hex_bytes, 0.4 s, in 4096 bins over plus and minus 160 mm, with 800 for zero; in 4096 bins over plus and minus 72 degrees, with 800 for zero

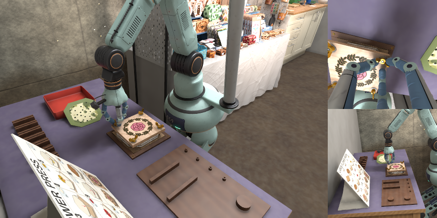R -173 494 673, 0 100 0, -43 0 90, 21, tips 0 -18 146, 17 9 147, -16 9 147. Base. Camera 560, 1 54 84, 100 -1 0

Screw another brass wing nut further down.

7F97B08057FD7FDCE3DF0800800800800800800800800800800800800
